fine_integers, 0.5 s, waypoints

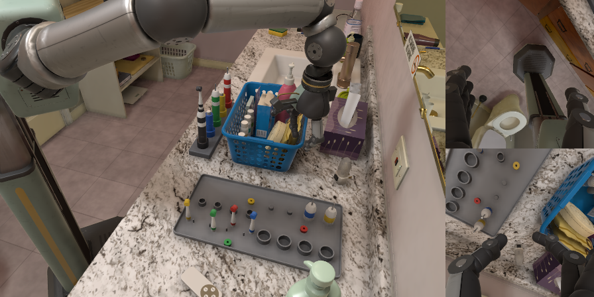R 584 -463 202, 0 6 -100, 7 100 6, 35, tips 0 -27 145, 23 102 129, 0 25 147, -23 101 131. L 301 206 345, 0 0 -100, 0 -100 0, 126, tips 0 76 145, 23 -74 147, 0 -74 147, -23 -74 147. Base. Camera 161 -924 670, 32 70 -64, 91 -42 0
58351,-46278,20163,-1023,-31353,-869,3458,0,-2692,14467,2303,10205,12899,0,2536,14680,-2303,10090,13076,30099,20551,34483,-31413,-10,43,12610,0,7573,14486,2303,-7403,14656,0,-7403,14656,-2303,-7403,14656,0,0,0

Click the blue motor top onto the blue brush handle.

57942,-55301,13583,-3494,-31232,-791,3447,0,-2672,14398,2303,10159,12964,0,2526,14686,-2303,10296,12877,30077,20514,34531,-31413,-8,21,12610,0,7573,14486,2303,-7403,14656,0,-7403,14656,-2303,-7403,14656,-6,3,-1
